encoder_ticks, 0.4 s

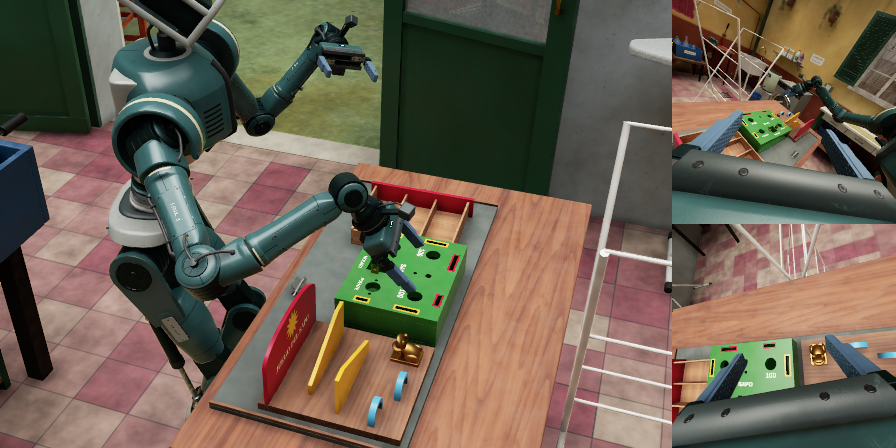R joints 42 56 -26 101 -124 79 35, 567 -363 1036, 60 6 -80, -12 -98 -17, 110. L joints 16 28 23 119 -73 85 -24, 411 221 1160, 34 -94 -7, -91 -35 23, 110. Torso joints 430. Base. Camera 523 -1678 2034, -7 82 -57, 100 8 0
2531,2682,1755,3198,634,2951,2442,110,2230,2365,2308,3398,1217,3017,1775,110,430,0,0,2048

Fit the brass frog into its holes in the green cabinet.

2580,2706,1639,3151,528,2940,2506,110,2228,2365,2308,3398,1217,3017,1774,110,431,0,0,2048
